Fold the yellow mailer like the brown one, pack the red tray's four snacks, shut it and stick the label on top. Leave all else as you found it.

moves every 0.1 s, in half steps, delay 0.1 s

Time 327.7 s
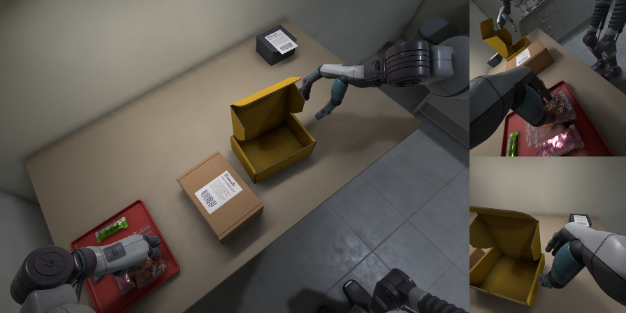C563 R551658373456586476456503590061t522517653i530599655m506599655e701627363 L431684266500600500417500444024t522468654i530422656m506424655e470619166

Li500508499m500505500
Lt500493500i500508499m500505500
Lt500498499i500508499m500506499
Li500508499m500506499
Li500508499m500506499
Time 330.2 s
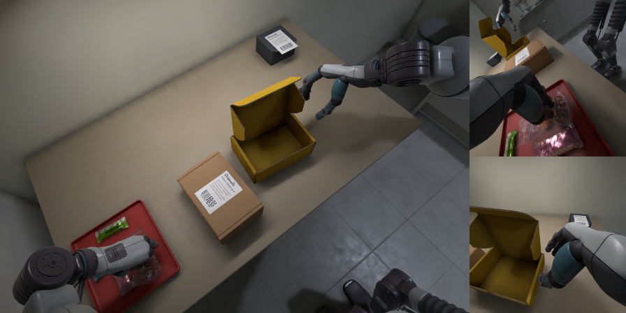C563 R551658373456586476456503590061t522517653i530599655m506599655e701627363 L430686266500600501417500444000t518461654i530443653m506440654e470620166

hold
Lt504485497
hold
Lt506486497m500504499
hold
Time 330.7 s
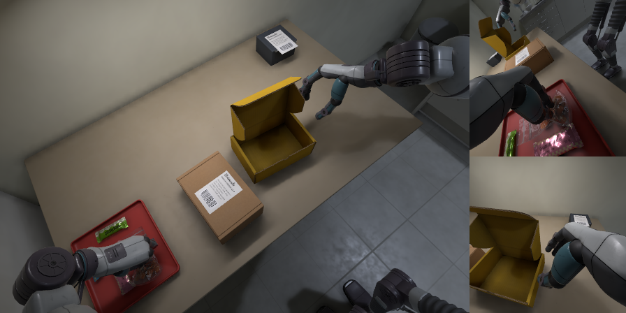C563 R551658373456586476456503590061t522517653i530599655m506599655e701627363 L430686266500600501417500444000t516461654i530443653m505439654e470620166

Lt506486496
hold
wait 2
Lt506485497
L500502500m501503498
L500496500
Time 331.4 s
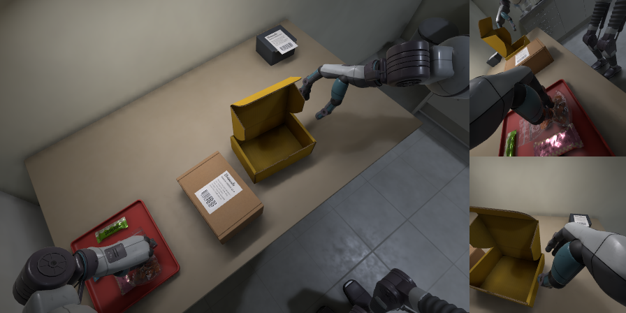C563 R551658373456586476456503590061t522517653i530599655m506599655e701627363 L430686266500600501417500444000t516461653i530443653m505440654e470620166

L498490499
L498484499
L500472500500502500500
L502462501
L500456500
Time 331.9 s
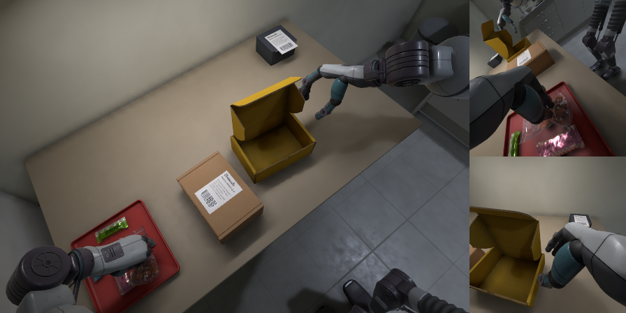C563 R551658373456587476456503590061t522517653i530599655m506599655e701627363 L430681266500600500417500445000t515461654i530444653m506439654e470618166

L500458500
L499472502
hold
L500500500
hold
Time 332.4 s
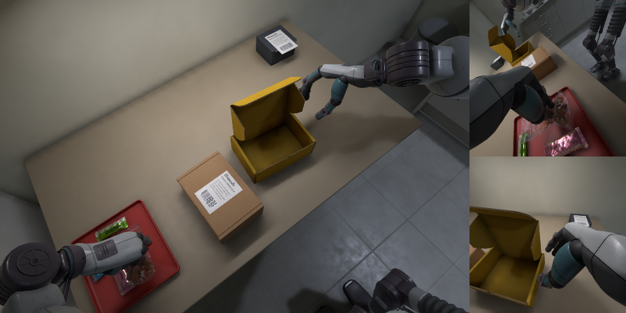C563 R551658373456586476456503590061t522517653i530599655m506599655e701627363 L430674266500600500417500445000t516462654i530444652m506440654e469616165

hold
hold
hold
hold
hold
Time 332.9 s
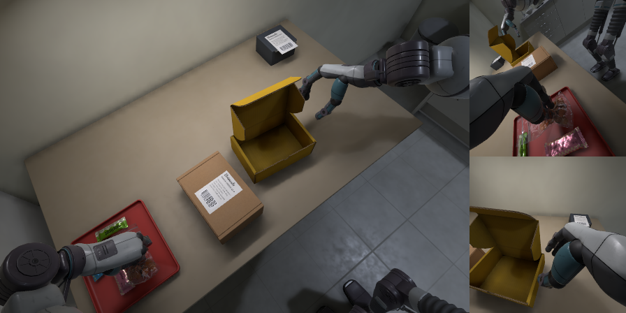C563 R551658373456586476456503590061t522517653i530599655m506599655e701627363 L430674266500600500417500445000t516462654i530444652m506440654e469616165

hold
hold
L500454500
L502408501
L506382505500498500500e488458492
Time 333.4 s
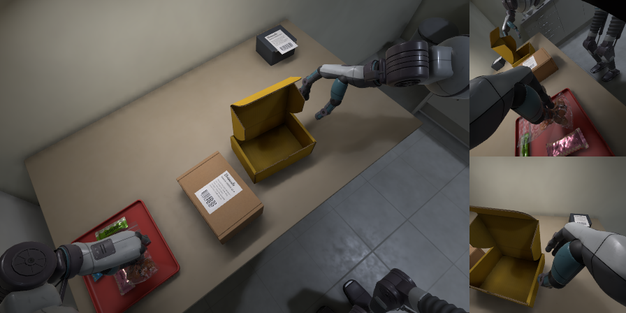C563 R550658373456587476456503590061t522517653i530599655m506599655e701627363 L430665266500600500417500444000t516462654i530444652m506440654e468613164

L517396510500494500500
L539426525501480498500
L566460539501466498500
L586488548503456497500
L597500553505450498500
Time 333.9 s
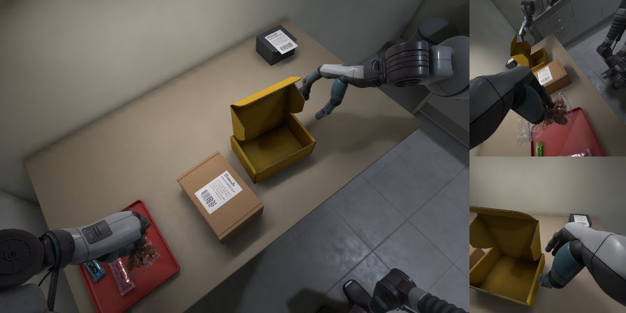C563 R551658373456586476456503590061t522517653i530599655m506599655e701628363 L443648273500600501431500428000t515461654i530444652m506440654e469606157

L602506555505448498500
L601506557505446498500e510476463
L601508559505446498500e506482477
L601506557507446499500
L601508557507448499500
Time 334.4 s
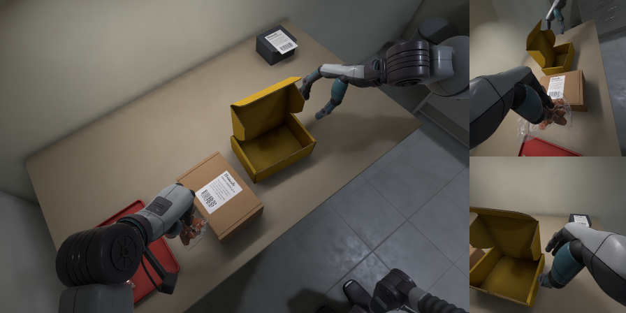C563 R551658373456586476456503590061t522517653i530599655m506599655e701627363 L466650287499600503467503406000t514461654i530445652m506440654e470602151

L600506555507448499500
L600506556505450498500
L600508561505452498500
L595506567507460499500
L590504572508470501500
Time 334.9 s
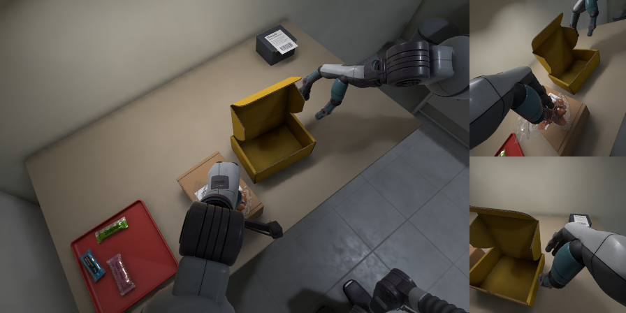C563 R551658373456587476456503590061t522517653i530599655m506599655e701627363 L494651303499600508514508401000t514459653i530445652m506439655e470618163

L582502579508482501500
L577502586508494501500
L574502589505502502500e514566614
L571504590505506502500e518554614
L568504592507504503500e524550612
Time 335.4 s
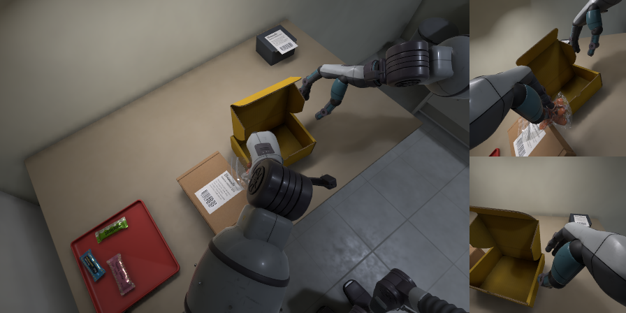C563 R551658373456587476456503590061t522517653i530599655m506599655e701627363 L512652323497599513521513403000t515460654i530445652m506440654e473635187

L562506594506502501500
L552512598502496501500
L535520602500490500500
L521540580494482499500
L508560550486476496500
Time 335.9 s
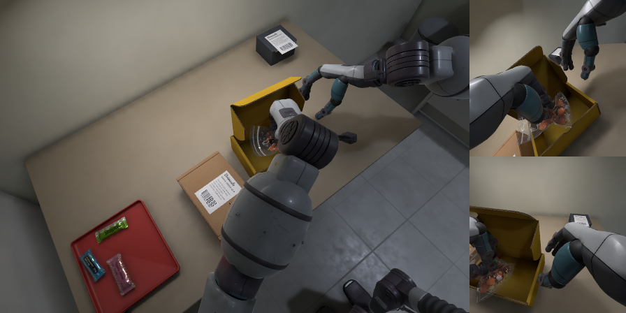C563 R551658373456587476456503590061t522517653i530599655m506599655e701628363 L526656350497599513526514404000t515460654i530445652m506440654e484648221

L499574526483472494500e534526542
L494578513485472495500e531526529
L495578506488478497500e525526512
L499576502493486497500e521526497
L497570501496492498500
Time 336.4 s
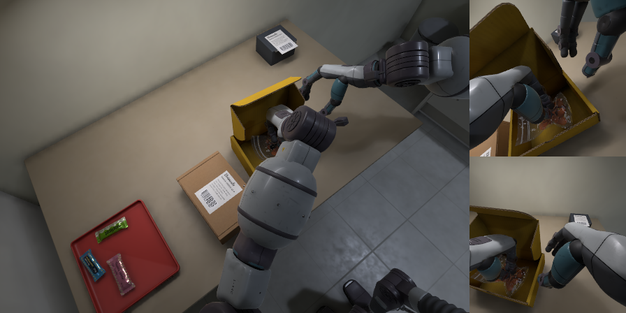C563 R551658373456587476456503590061t522517653i530599655m506599655e701627363 L526676354500600501545501411000t515460654i529445652m506440654e492655228

L498568499
L498546499499498502500
hold
Lt505484496
hold
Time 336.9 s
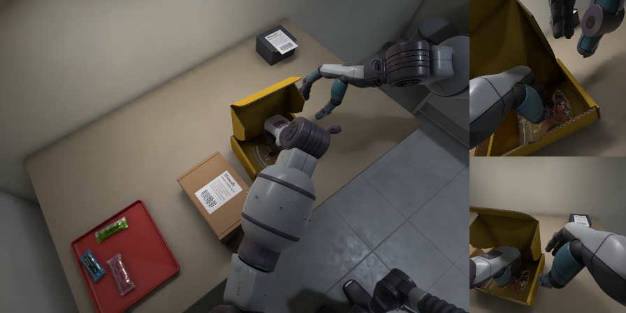C563 R551658373456586476456503590061t522517653i530599655m506599655e701627363 L525685353500600500547500412000t517462654i530444653m506441653e494658226

hold
hold
hold
hold
hold
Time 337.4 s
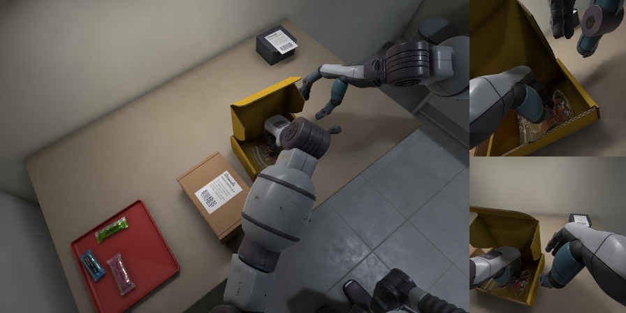C563 R551658373456586476456503590061t522517653i530599655m506599655e701627363 L525685353500600500547500412000t517462654i530444653m506441653e494658226

hold
hold
hold
hold
hold
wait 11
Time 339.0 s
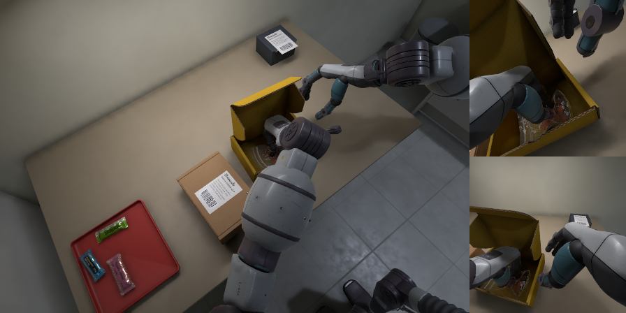C563 R551658373456586476456503590061t522517653i530599655m506599655e701627363 L525685353500600500547500412000t517462654i530443653m506441653e494658226

hold
hold
hold
hold
hold
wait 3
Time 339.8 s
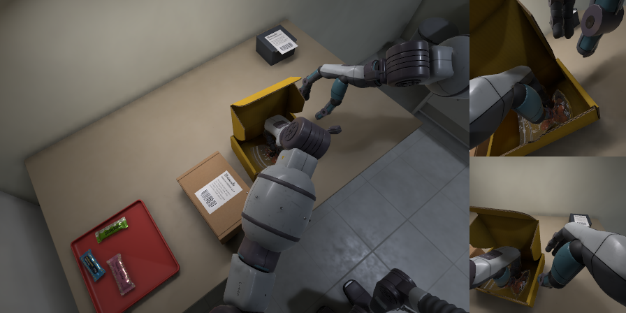C563 R551658373456586476456503590061t522517653i530599655m506599655e701627363 L525685353500600500547500412000t517462654i530443653m506441653e494658226

hold
hold
hold
hold
hold
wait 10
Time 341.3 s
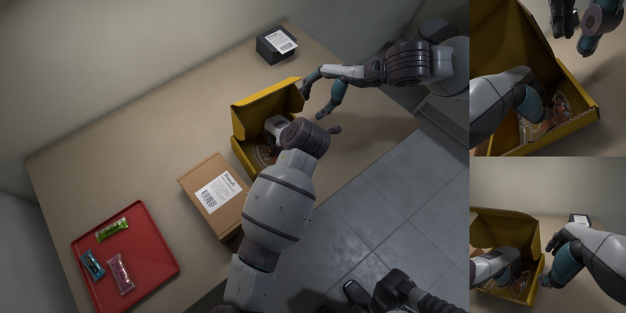C563 R551658373456586476456503590061t522517653i530599655m506599655e701627363 L525685353500600500547500412000t517462654i530444653m506441653e494658226

hold
hold
hold
hold
hold
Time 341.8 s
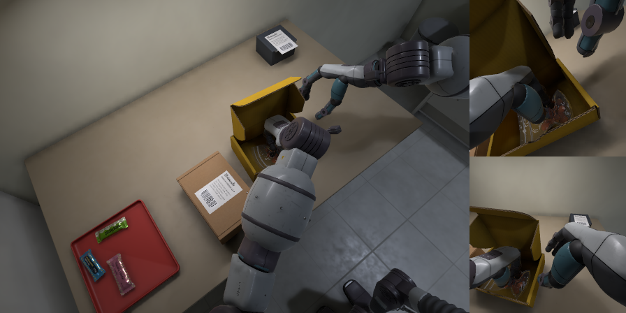C563 R551658373456586476456503590061t522517653i530599655m506599655e701627363 L525685353499600500547500412000t518462654i530444653m506441653e494658226

hold
hold
hold
hold
hold
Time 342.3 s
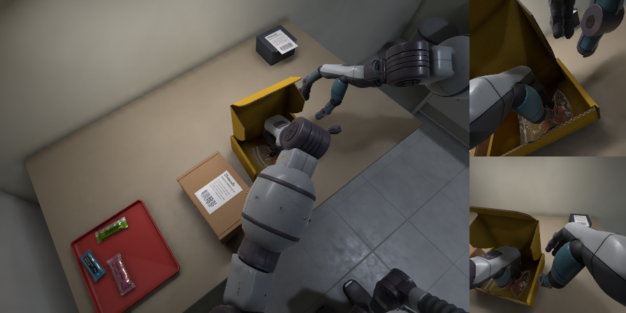C563 R551658373456586476456503590061t522517653i530599655m506599655e701627363 L525685353499600500547500412000t519462654i530444653m506441653e494658226

hold
hold
hold
hold
hold
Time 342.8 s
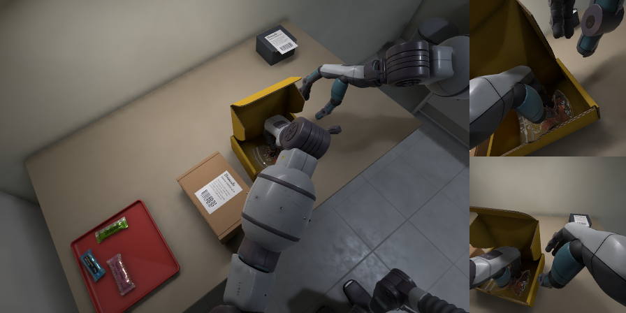C563 R551658373456586476456503590061t522517653i530599655m506599655e701627363 L525685353499600500547500412000t521462655i530443653m506441653e494658226

hold
hold
hold
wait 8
Lt502491497i500497501m500495501
Lt501506499i500479504m499482502
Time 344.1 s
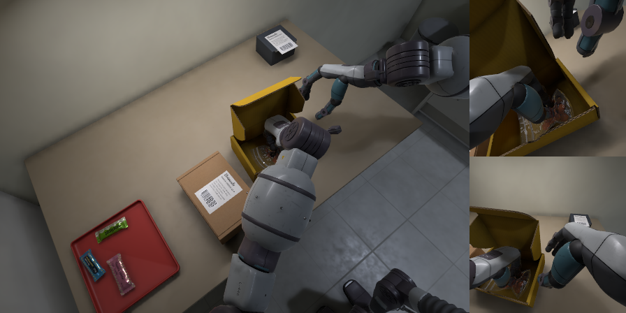C563 R551658373456586476456503590061t522517653i530599655m506599655e701627363 L525685353500600500547500412000t520461654i530442653m506441653e494658226

Lt501519499i500463502m500468502
Lt501524500i500463500m500466500
Lt500518500i500469496
L500502500i500478495m500485499
Lt500502500i500486496m500491499
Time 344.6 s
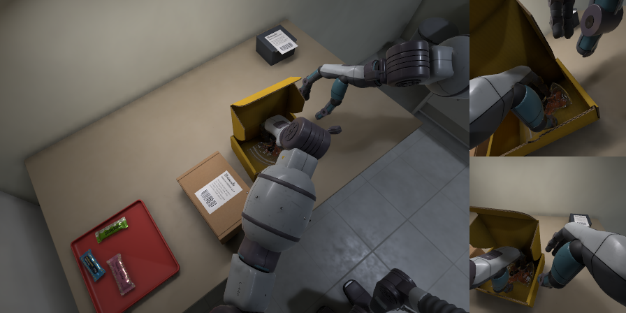C563 R551658373456586476456503590061t522517653i530599655m506599655e701627363 L525685353499600500547500412060t521483653i530402654m506403654e494658226

hold
Lt500499500i500504502
Lt500497500i500504504m500495501
Lt500494500i500507503m500500501
L500498500t501490499i500508501m500503501
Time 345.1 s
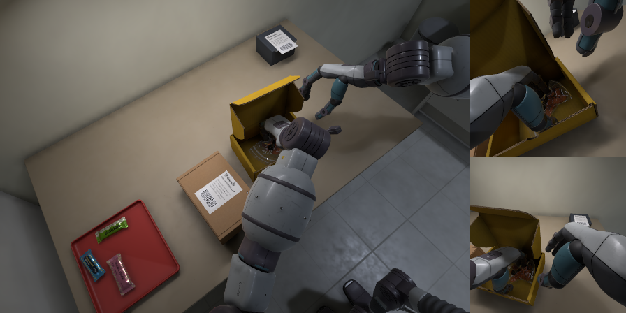C563 R551658373456586476456503590061t522517653i530599655m506599655e701627363 L525685353500600500547500412065t521481653i530395654m506396654e494658226

L500498500t501485498i500511500m500506500
L500498500t500505500i500503500
L500498500m500502500
L500496500i500497500
L501472498
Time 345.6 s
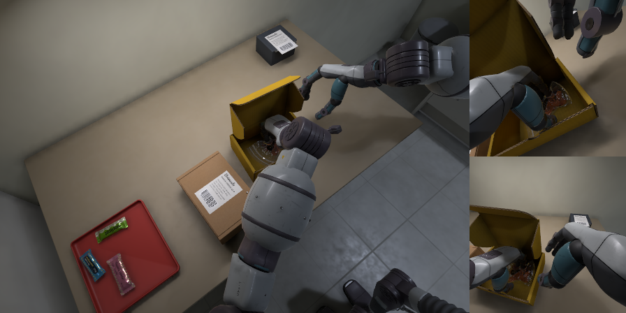C563 R551658373456586476456503590061t522517653i530599655m506599655e701627363 L525684353500600500547500412059t521481653i530402655m506401654e494658226

L502440496
L502416490t500501500e479472517
L501410478e475468511
L499426449e473476481
L498452418e474488446
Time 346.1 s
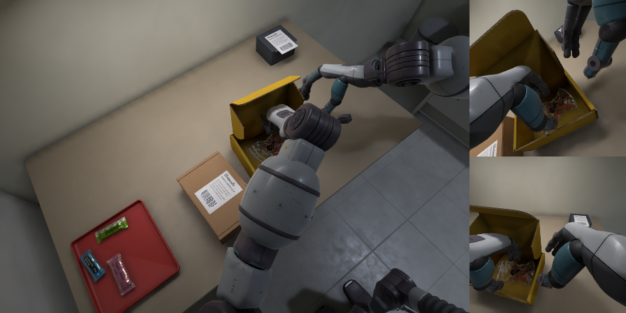C563 R551658373456586476456503590061t522517653i530599655m506599655e701627363 L526667350499600501547501412061t521482653i530401655m506401654e491653229

L488472400e470492421
L478478400e468486411
L456486408e466478401
L438494415e466468392
L425500419e466462386
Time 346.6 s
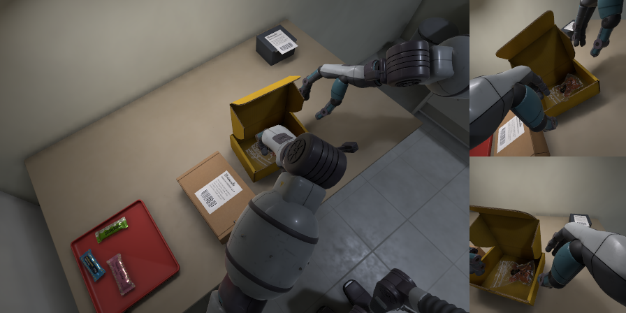C563 R551658373456586476456503590061t522517653i530599655m506599655e701627363 L519660326499600501547501412061t521482653i530401655m506401654e483649209

L421498422e469454385
L426498427
L433498434
L452500452
L471500471
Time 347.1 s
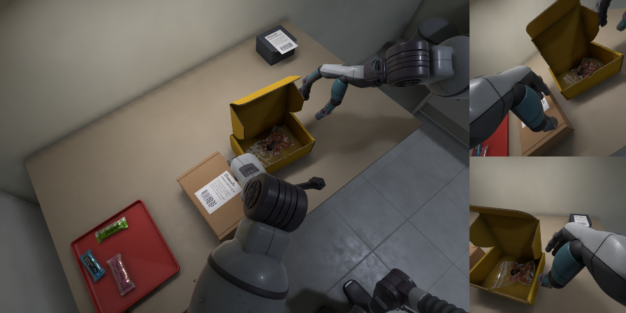C563 R551658373456586476456503590061t522517653i530599655m506599655e701627363 L500660306499600500547500412061t521482653i530401655m506401654e475636177

L487500490
hold
hold
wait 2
Lt500502501i500497501m500503499
Lt500511502i498488502m500519489
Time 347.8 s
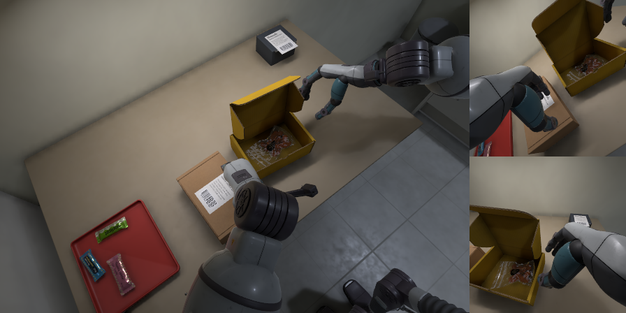C563 R551658373456586476456503590061t522517653i530599655m506599655e701627363 L498660305499600500547500412061t521483653i530401655m506401654e475634175

Lt500521500i494478500m501538468
Lt501523499i493477498m502538448
Lt500521497i494484497m501523458
Li497491497m501507473
Li499497499m501501489
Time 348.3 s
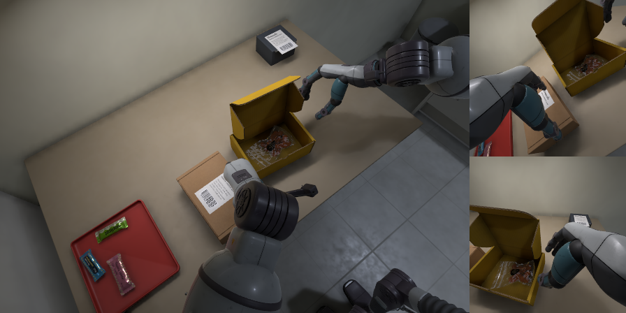C563 R551658373456586476456503590061t522517653i530599655m506599655e701627363 L498660305499600500547500412081t522511653i522373654m508445601e475634175

hold
L498500499t500499500i499502500
L473500483501512498500t500496501i499506501
L439500465501530498500t500493501i499509501
L409498450501542498500t500491501i500510501
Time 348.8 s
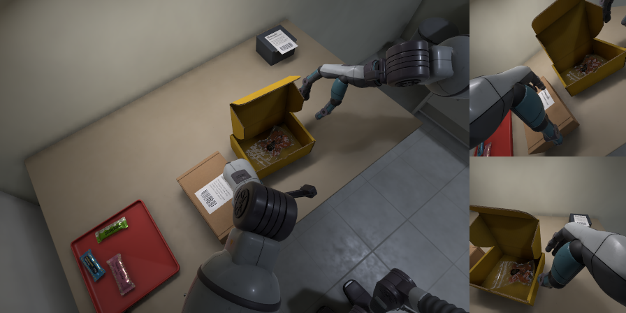C563 R551658373456586476456503590061t522517653i530599655m506599655e701627363 L496660304500600500545500410081t521512652i521376654m508446593e475633173

L397500442501548498500t500489500i500510500
L399498443503548499500t500489500i500510500
L407498449503544499500t500489500i500510500
L404498450501544498500t500490500i500511494
L397498446501546498500t500491498i501511489
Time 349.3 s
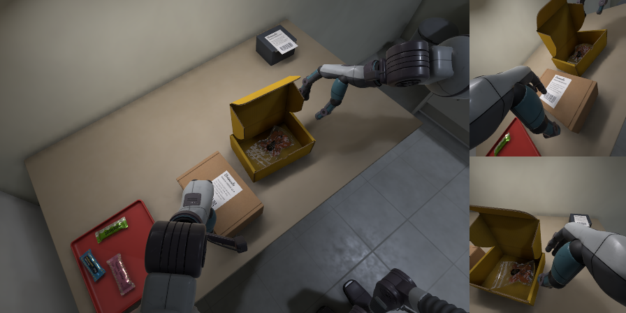C563 R551658373456586476456503590061t522517653i530599655m506599655e701627363 L470660289500600500502500400054t522495653i521394655m508446593e472607149

L400498445501546498500t501490492i501504493
L407500449500544500500t501491488i501503493
L407500449500546500500t501493499i500504499m500500499
L401500446500548500500t499503505i500500499e492516527
L403500447500548500500t500500498i500500498e487518538
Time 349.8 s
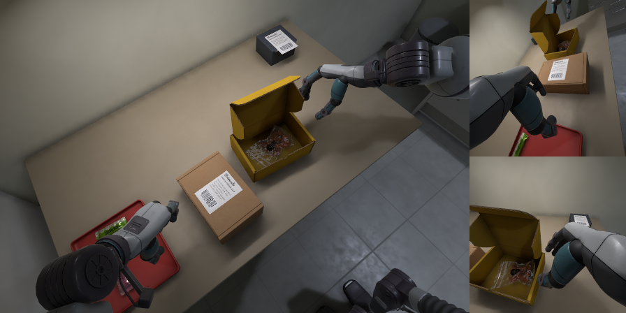C563 R551658373456586476456503590061t522517653i530599655m506599655e701627363 L445660276500600501461501408035t523481647i523405644m508446593e472606149

L409502450497544501500t500496494i500502499
L407502449497546501500t500487493i501510499m500500497
L401500446497548501500t500500496i500499499m500500501
L412514453497544501500t500501500i500500499m501500500
L429530463495536502500t500498501i500503499m500500497
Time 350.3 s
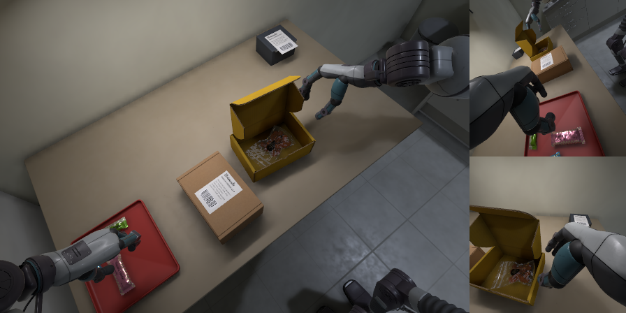C563 R551658373456587476456503590061t522517653i530599655m506599655e701628363 L420660262501600502427502431029t523476642i523408642m508446592e468612164

L458554476495522502500t500503499i500497500m500500501
L481570489495510502500t501503497
L497564497497504503500e503514512
L500540500t500502499
hold
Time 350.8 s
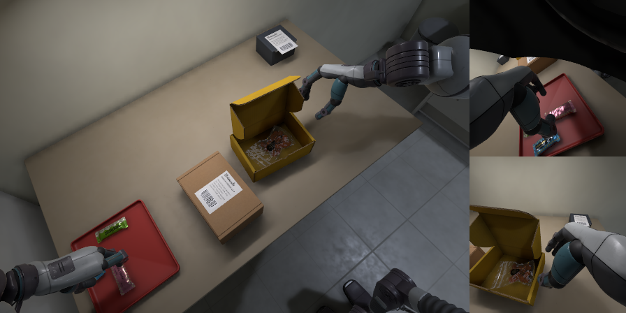C563 R551658373456587476456503590061t522517653i530599655m506599655e701627363 L412673258501600501418501442034t523480640i523404642m508446593e468616171

L501508498
L500500500
hold
L500502500
L502526501500502500500
L502558501500506500500
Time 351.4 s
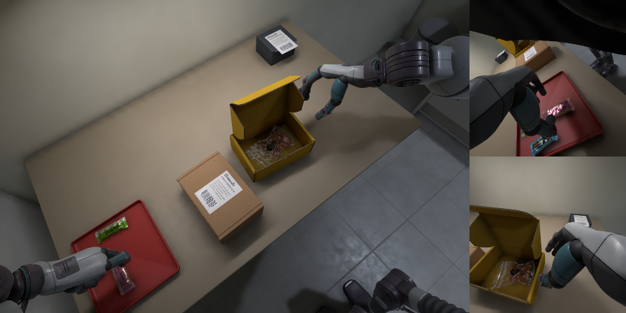C563 R551658373456586476456503590061t522517653i530599655m506599655e701627363 L412675258500600500418500442035t523480640i523404642m508446593e468617171

L502572501500508500500
L502562501500508500500
L502544501
L502528501
L501514498
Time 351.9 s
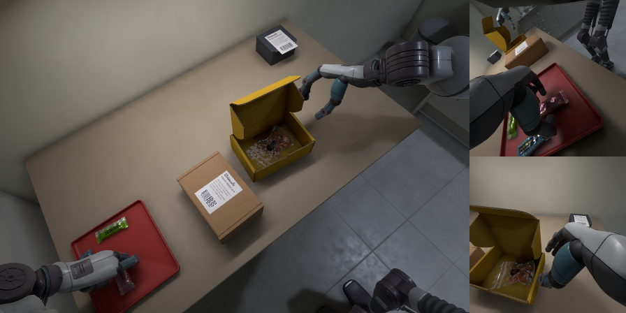C563 R550658373456587476456503590061t522517653i530599655m506599655e701627363 L412689258500600501415501447035t523480640i523404642m508446593e469622176

hold
hold
hold
L500508500t501497495i500503495
L500512500t501495493i501505493
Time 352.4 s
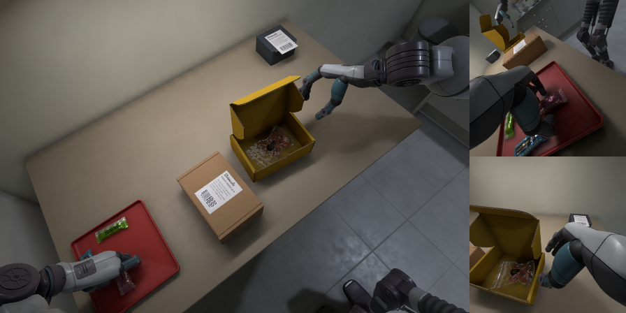C563 R551658373456586476456503590061t522517653i530599655m506599655e701627363 L412691258500600500415500447034t523480639i523404641m508446593e469623176

L500514500t501495494
L500508500t501496498i501504498
L500504500i501504500
Lt500498500i500505500
Lt500498500i500505501
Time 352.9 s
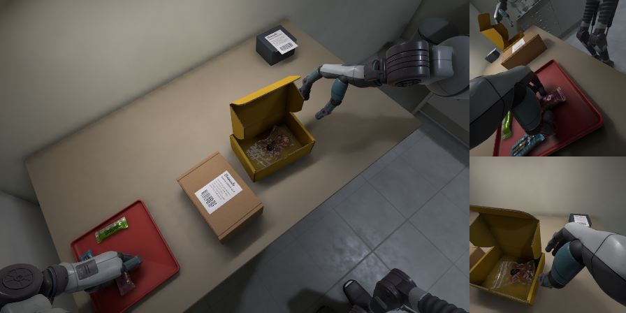C563 R551658373456586476456503590061t522517653i530599655m506599655e701627363 L412693258500600500415500447025t524474634i525411635m508446593e470624176

Lt500497500i500505501
Lt500495500i500505501
Lt500499499i500501499
Lt500498499i500502499m500500497
Lt501497498i501503498m500501496
hold
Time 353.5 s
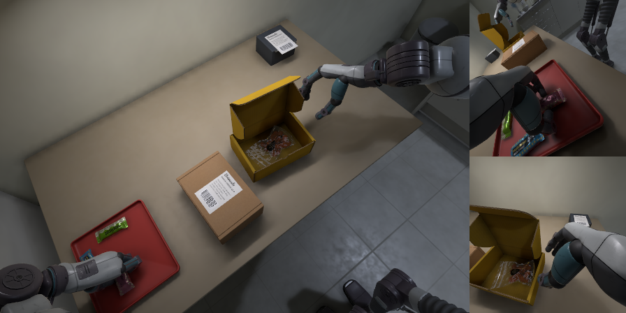C563 R551658373456586476456503590061t522517653i530599655m506599655e701627363 L412693258500600500415500447021t524472633i525415635m508446592e470624176

Lt501496499i501505499m500500496
Lt500497499m500500496
Lm500500496
Lm500500496
hold
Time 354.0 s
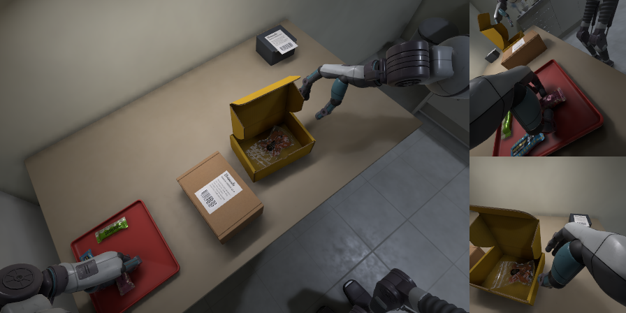C563 R551658373456586476456503590061t522517653i530599655m506599655e701627363 L412693258500600500415500447019t525470633i526415635m508446586e470624176

Lm500500496
hold
L500494500m500499497
L500482500
L499466502
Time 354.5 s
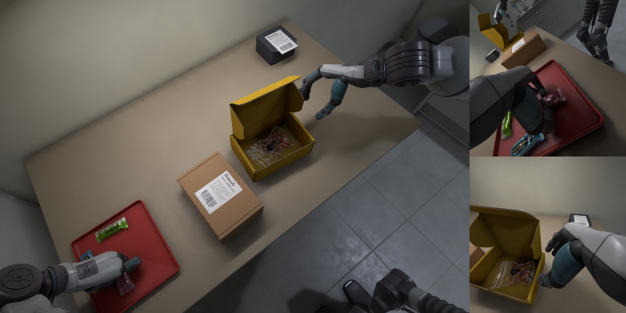C563 R551658373456586476456503590061t522517653i530599655m506599655e701627363 L412692258500600500415500447019t525470633i526415635m508446580e469623176

L498458499m500499498
L500470500
L500488500
hold
hold
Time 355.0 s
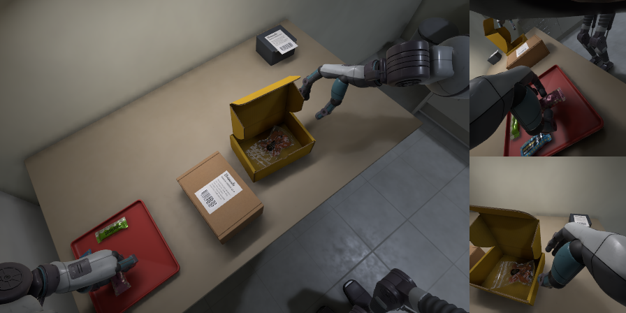C563 R551658373456586476456503590061t522517653i530599655m506599655e701627363 L412685258500600500415500447020t525470633i526414635m508444578e469621175

hold
hold
L500454500e492478490
L500410500e489462482
L500384500e489456482
